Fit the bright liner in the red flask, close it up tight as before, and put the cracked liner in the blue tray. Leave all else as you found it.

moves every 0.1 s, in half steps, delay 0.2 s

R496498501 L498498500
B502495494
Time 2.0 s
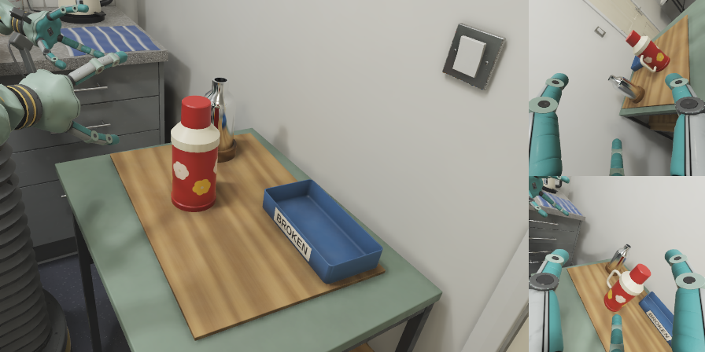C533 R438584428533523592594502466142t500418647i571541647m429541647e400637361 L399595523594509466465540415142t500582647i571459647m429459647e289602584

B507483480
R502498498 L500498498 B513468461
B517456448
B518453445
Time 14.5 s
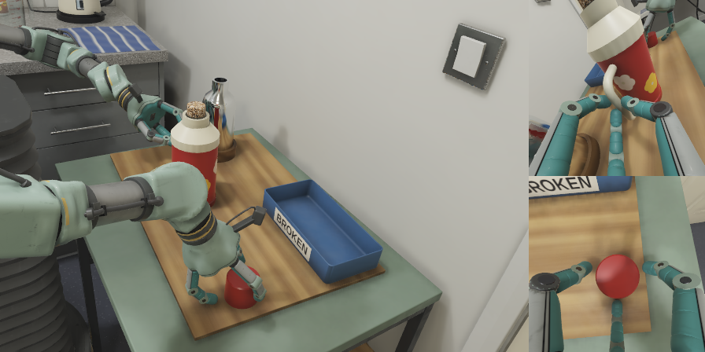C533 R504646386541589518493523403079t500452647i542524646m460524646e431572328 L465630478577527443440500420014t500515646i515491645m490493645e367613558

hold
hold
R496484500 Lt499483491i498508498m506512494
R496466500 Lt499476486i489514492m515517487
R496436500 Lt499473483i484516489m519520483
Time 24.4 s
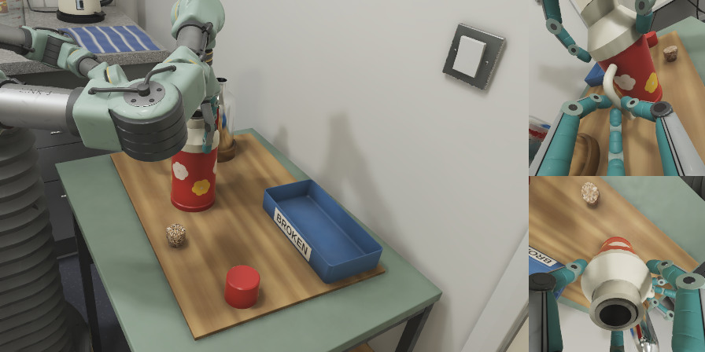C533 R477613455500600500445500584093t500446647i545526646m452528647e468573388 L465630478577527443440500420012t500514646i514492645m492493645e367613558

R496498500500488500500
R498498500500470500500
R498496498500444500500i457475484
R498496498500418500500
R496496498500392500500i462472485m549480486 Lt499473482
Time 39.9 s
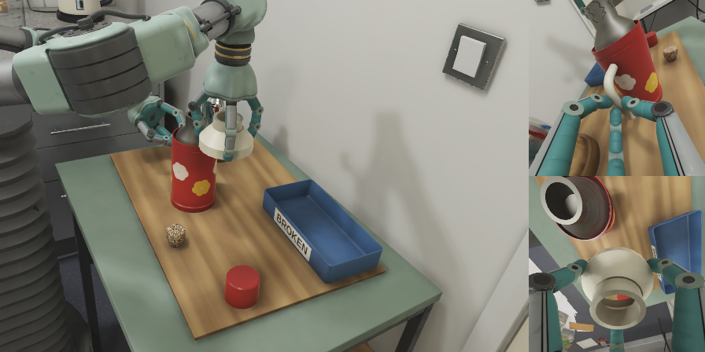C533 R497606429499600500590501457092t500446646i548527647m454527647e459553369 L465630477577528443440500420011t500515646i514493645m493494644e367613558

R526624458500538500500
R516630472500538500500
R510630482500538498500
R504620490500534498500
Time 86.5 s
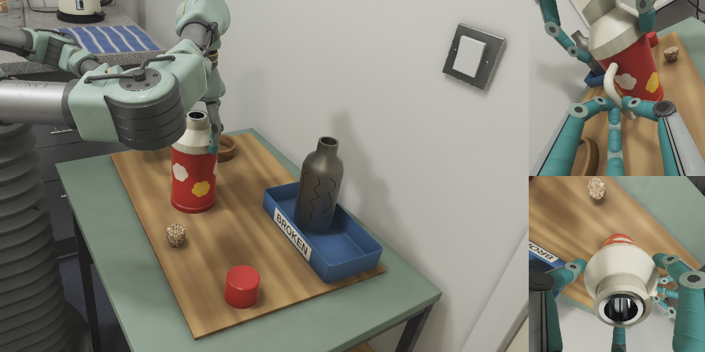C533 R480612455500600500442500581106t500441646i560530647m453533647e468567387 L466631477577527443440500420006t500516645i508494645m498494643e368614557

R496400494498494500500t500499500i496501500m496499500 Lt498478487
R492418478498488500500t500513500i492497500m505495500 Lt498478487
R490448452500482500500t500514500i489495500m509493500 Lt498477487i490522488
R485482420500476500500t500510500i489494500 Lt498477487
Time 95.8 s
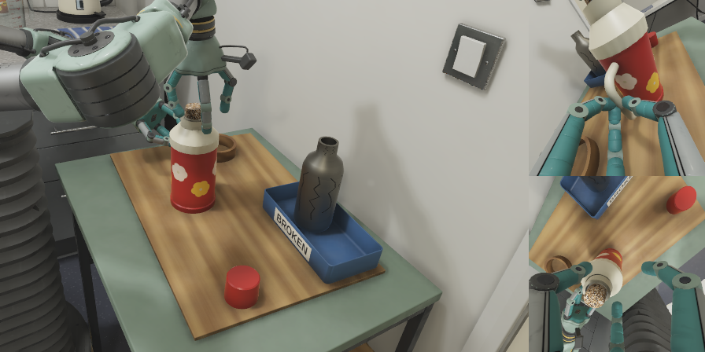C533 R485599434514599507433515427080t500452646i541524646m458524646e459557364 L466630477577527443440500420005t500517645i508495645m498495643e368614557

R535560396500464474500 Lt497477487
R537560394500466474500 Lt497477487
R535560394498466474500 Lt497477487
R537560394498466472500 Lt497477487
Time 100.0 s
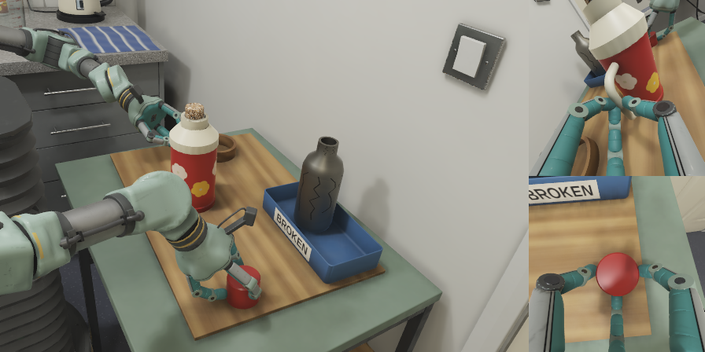C533 R504646385549585521495527404055t500460646i535521646m478513645e425584324 L466630477577527443440500420005t500517645i508495645m498495643e368614558

R494444508500498500500 Lt497477487
R488418518500494500500 Lt497477487
R480400538500492500500 Lt497477487
R469396558502490498500i490491497m507496497 Lt497477487
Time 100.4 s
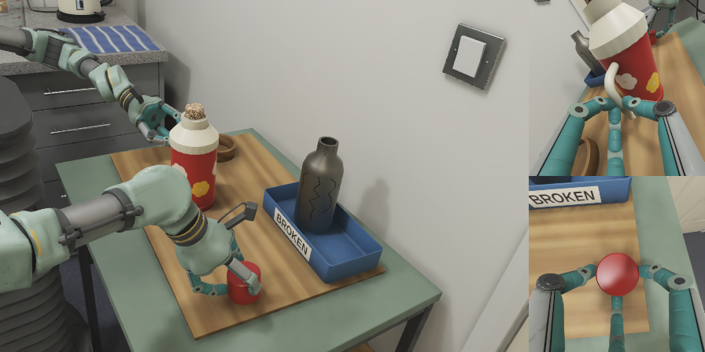C533 R504639386548585522496527404054t500460646i534521646m479512645e425583324 L466630477577527443440500420005t500517645i508495645m498495643e368614558

R461402576502490498500 Lt497477487
R457408586502488498500 Lt497477487
R455412590500488500500 Lt497477487
R453414592500488500500i490490498m506496498 Lt497477487
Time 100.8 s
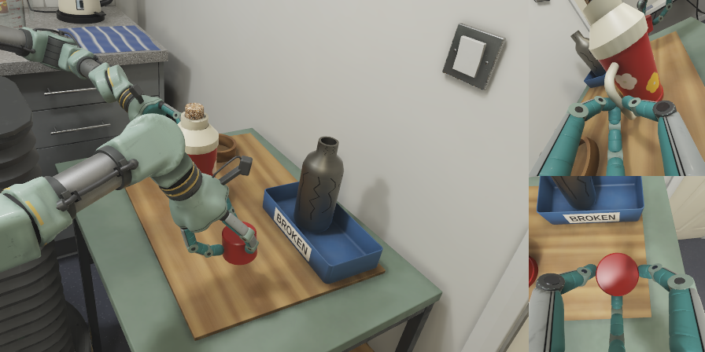C533 R498622398548584525502528404054t500460646i534521646m479512645e429581326 L466630477577527443440500420005t500517645i508495645m498495643e368614558

R453414592500490498500 Lt497477487
R453416592502490498500 Lt497477487
R453416592502490498500e559450557 Lt497477487
R451416592502488498500e555440559 Lt497477487
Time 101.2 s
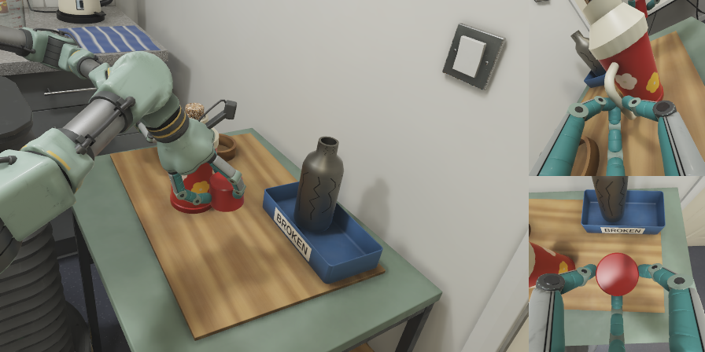C533 R490607414547584528509528404054t500460646i535521647m479512645e439576334 L466631477577527443440500420005t500517645i508495645m498495643e368614558

R451414592500488498500i490490497e555432567 Lt497477487
R451416592500490498500 Lt497477487
R453416592502490498500 Lt497477487
R453418592502490498500 Lt497477487
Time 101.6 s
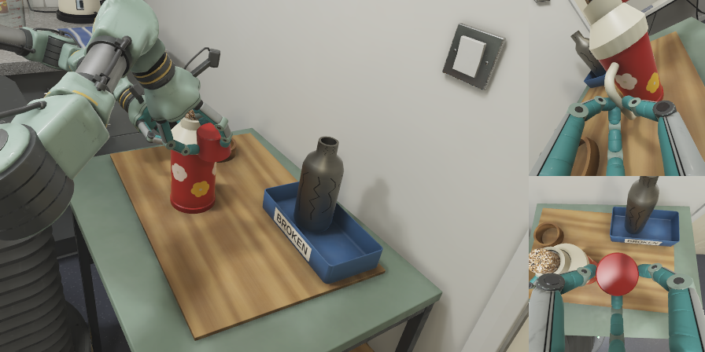C533 R483595428546583532515528405054t500460646i535521647m479512645e448565345 L466631477577527443440500420005t500517645i508495645m498495643e368614558

R455438584502490498500 Lt497477487
R459464576502492498500t500510497i490489496m505496498 Lt497477487
R471508554502492498500 Lt497477487
R480544534 Lt497477487
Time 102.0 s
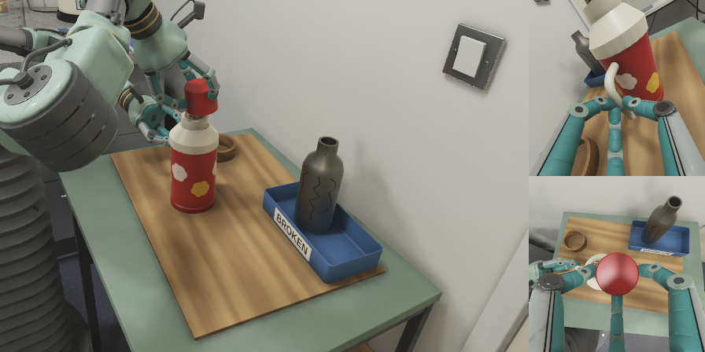C533 R475582444545582535520528406054t500460646i535520647m479512645e455554359 L466630477577527443440500420005t500517645i508495645m498495643e368614557

R490556512 Lt497477487
R494548504 Lt497477487
R496534500 Lt497477487
R498526502 Lt497477487
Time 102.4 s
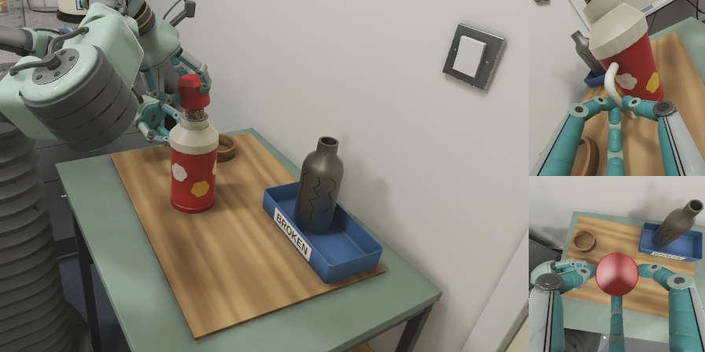C533 R473589450544582536523529407054t500460646i535520646m479512645e457557361 L466631477577527443440500420005t500517645i508495645m498495643e368614557

R500518504498498502500 Lt497477487
R504512506498498504500 Lt497477487
R506508506494500508500t500510498i491489497m504497499 Lt497477487
R504510506490500512500 Lt497477487
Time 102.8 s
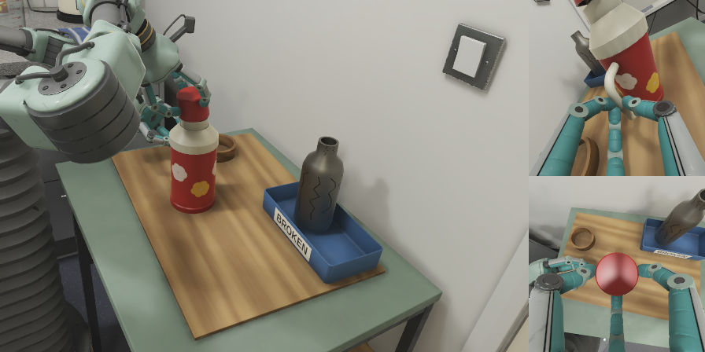C533 R473594450544582536523529407054t500460646i535520646m479512645e457559361 L466630477577527443440500420005t500517645i508495645m498495643e368614557

R502512506486500514500 Lt497477487
R502514506488500514500t500508499i492492498m503498499e508488524 Lt498481490i490517490m514511488
R500510504t500503499i497497499m501499499 L496496500t499493497i496506497m505504496
R498506502496500504500t500499500i501500500m499500500 L494494502t500501500i501500500m499500500
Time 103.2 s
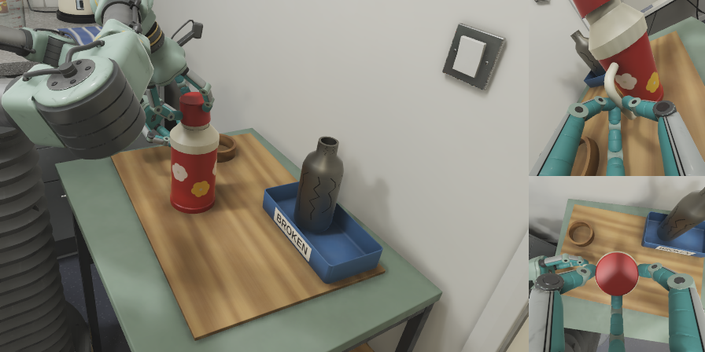C533 R474597451536588530521524405054t500460646i535520646m479512646e459558365 L466631477577528443440500420006t500517645i508495645m498495643e368614557

Rt500498500i502501500m498501500 Lt500502500i502499500m498499500
Rt500497500i503501500m497502500 Lt500503500i503499500m498498500
Rt500496500i503502500m496503500 L496496500t500503500i504499500m497498500
R498498500t500491500i507504500m485509501 Lt500511501i514493501m485493502
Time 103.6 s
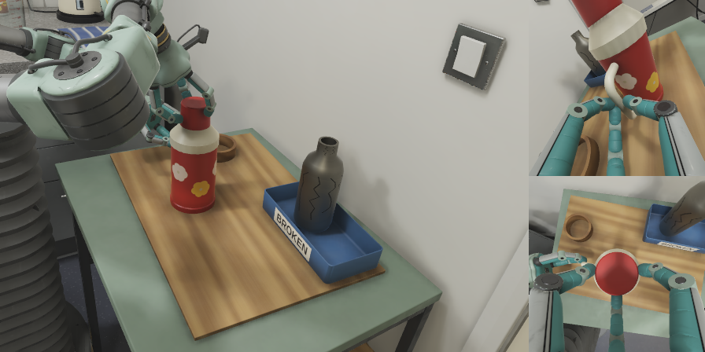C533 R474598451535589529521523405059t500457646i537521646m477513646e459557365 L466630477577527443440500420011t500520646i510493645m495494643e368613558

Rt500494500i505503500m483510501 Li515493501m484493503
Rt500498500i502502500 Lt500506501i511494501m485494503
Lt500500501m491497502
Lt500498500
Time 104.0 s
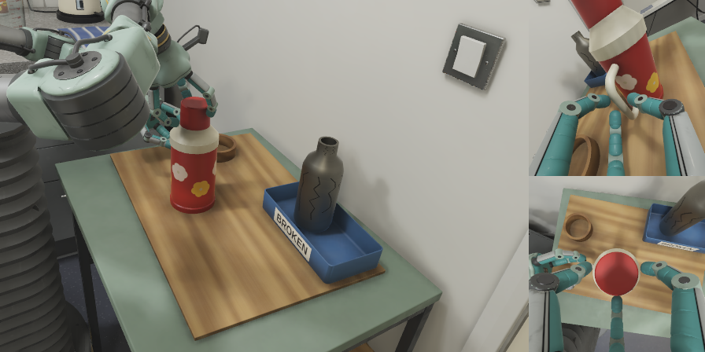C533 R474598451535589529521523405079t500450646i542524646m462522647e459557365 L466630477577527443440500420037t500529647i523487646m481487646e368614558

Rm498501500 L496498502
hold
Lm499500500
L498498500
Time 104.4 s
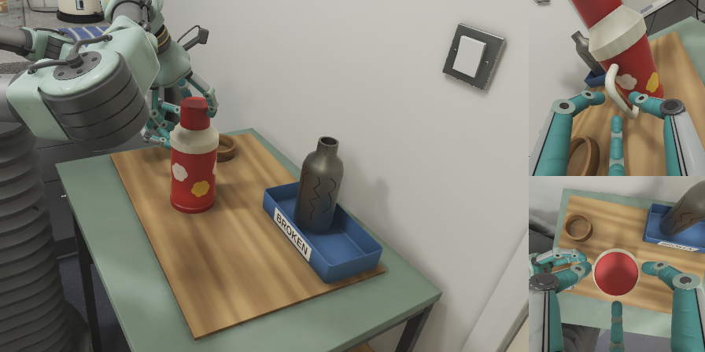C533 R474598451535589529521523405080t500451646i542524646m459524646e459557365 L466630477577527443440500420039t500527647i524486646m477486647e367614558

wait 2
R496482500t500493500i507504500m493504500 L490494504t500508500i507497500m493496500
R496464500t500490500i509505500m491505500 L482492510t500516500i513493500m487492500
R496434500 L466486522
R498412498t500496500i504502500 L454480532t500509500
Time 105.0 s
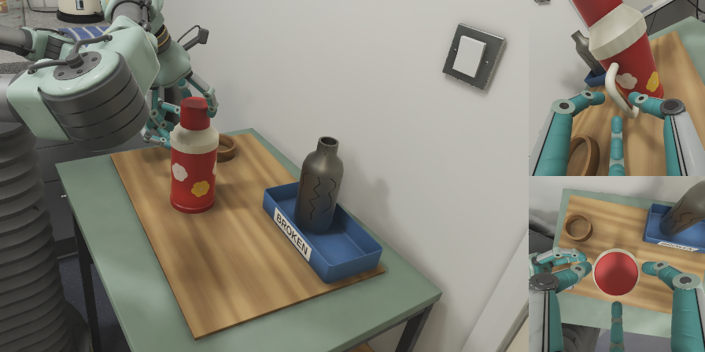C533 R474597451535589529521523405087t500448646i544526646m456526647e459556366 L465630477577527443440500420046t500531647i527485646m474485647e367613559

R504402486 L442464541
R514408470 L440450543
R529428442 L444444539m499500500
R541446424 L452446532
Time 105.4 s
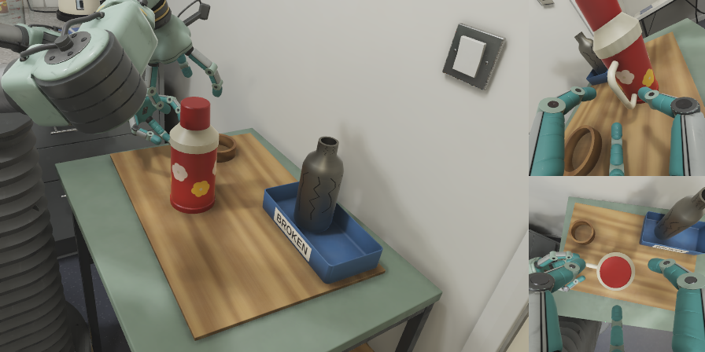C533 R475581449535589529521523405099t500442646i550529646m450529647e457549365 L456625484577527443440500420069t500543647i537479646m463478647e359610565

R539464428 L464458522
R527476448 L476470514
R512486474 L488484508
hold
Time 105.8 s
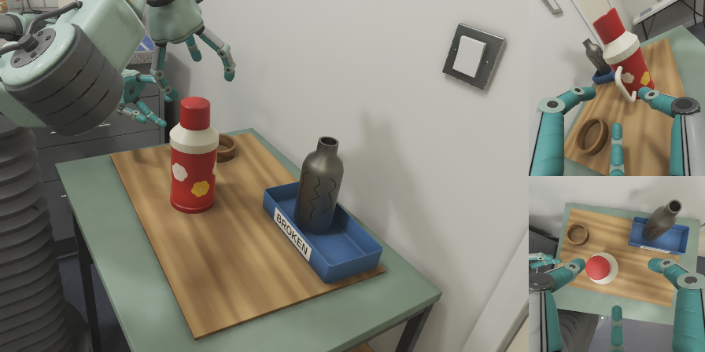C533 R482574437534589529521523405100t500442646i550529646m450529647e453550357 L450618489577528443440500420070t500543647i537479646m463479647e353604571

R498496500
hold
hold
hold
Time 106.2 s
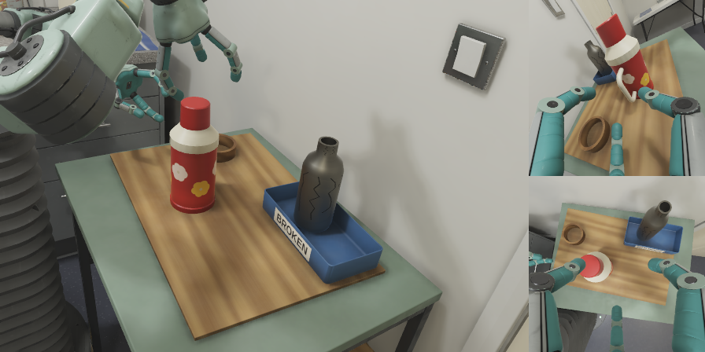C533 R483573436535589529521523405100t500442646i550529646m450529647e452550356 L449617490577527443440500420070t500543647i537479646m463479647e352603571

hold
L496498500
hold
hold
